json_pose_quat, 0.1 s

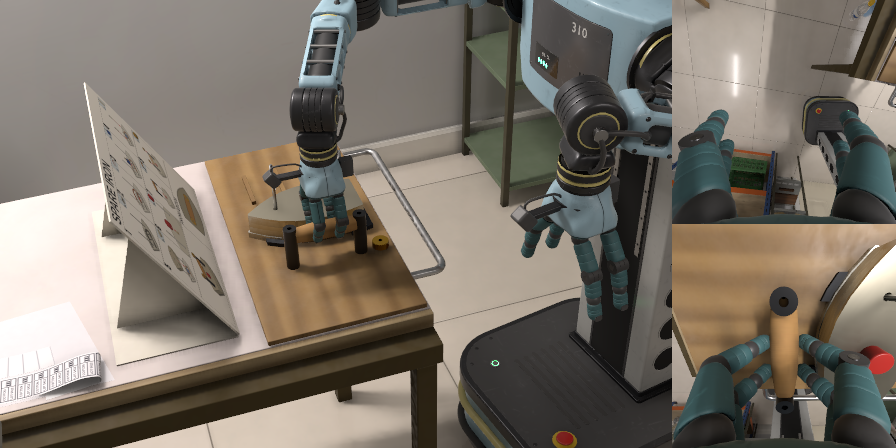R 526 -73 77, 0 1 -100, -17 -98 -1, 25, tips 19 -20 130, 19 21 131, -19 21 131, -19 -20 131. L 412 410 277, 0 0 -100, 0 -100 0, 112, tips 19 66 131, 19 -66 131, -19 -66 131, -19 66 131. Base. Camera 1033 1129 1057, -32 -73 -60, -90 44 -6
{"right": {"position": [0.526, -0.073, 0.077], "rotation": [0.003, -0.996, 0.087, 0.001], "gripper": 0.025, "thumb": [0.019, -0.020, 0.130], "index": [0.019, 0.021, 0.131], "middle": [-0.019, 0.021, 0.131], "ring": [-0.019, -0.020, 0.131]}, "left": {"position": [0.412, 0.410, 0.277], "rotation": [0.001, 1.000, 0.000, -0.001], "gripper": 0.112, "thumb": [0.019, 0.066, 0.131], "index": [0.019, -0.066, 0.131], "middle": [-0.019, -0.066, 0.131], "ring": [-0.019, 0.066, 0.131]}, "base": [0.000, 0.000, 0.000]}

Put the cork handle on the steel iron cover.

{"right": {"position": [0.526, -0.075, 0.109], "gripper": 0.010, "thumb": [0.019, -0.008, 0.126], "index": [0.019, 0.002, 0.123], "middle": [-0.019, 0.002, 0.123], "ring": [-0.019, -0.002, 0.123]}}
